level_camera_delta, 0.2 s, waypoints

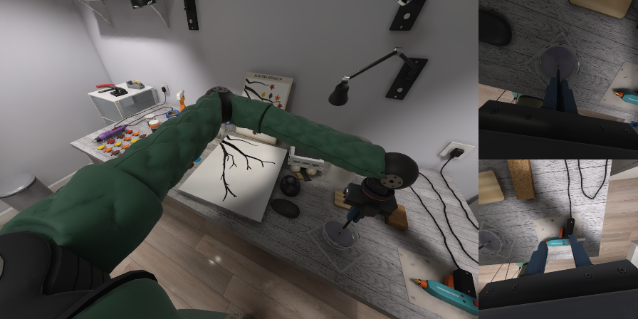R 661 396 202, 0 100 0, 93 0 -36, 40. L 359 492 282, 0 100 0, 91 0 -41, 7. Base. Head 21 41. Camera 1396, -1 66 75, 100 1 0

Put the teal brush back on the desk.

R500500500500500500500 L500466501499500500493 B500500500 E497498
